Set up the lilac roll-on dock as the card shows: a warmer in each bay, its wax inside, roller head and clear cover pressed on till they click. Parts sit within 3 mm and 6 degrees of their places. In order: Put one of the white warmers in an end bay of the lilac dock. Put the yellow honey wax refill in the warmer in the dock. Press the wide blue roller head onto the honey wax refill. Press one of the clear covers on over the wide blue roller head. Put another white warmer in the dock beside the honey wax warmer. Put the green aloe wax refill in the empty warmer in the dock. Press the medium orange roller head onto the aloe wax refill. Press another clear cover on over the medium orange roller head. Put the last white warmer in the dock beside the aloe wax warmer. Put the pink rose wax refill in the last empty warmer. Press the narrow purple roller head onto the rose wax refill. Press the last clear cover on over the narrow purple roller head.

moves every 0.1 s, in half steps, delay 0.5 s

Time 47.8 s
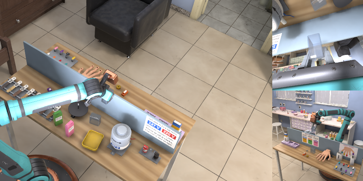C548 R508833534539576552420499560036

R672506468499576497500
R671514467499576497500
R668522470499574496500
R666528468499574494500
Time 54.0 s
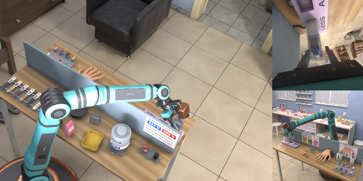C548 R603863512558573464553499584051

R421470552505482511500
R396484568508474516500
R374492581509468520500
R363500587510466524500
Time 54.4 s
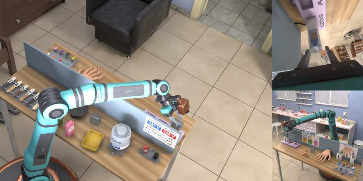C548 R601855514558573464554500584051

R357506590509464524500
R355508590509464527500
R356508592509462526500
R354508592508464527500
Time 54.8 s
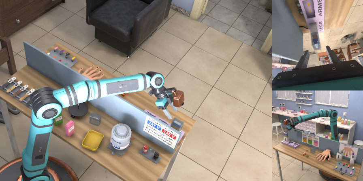C548 R590848522556577470546500589057

R353508591506462527500
R351510591503464528500
R354510590501462528500
R353510590500464528500
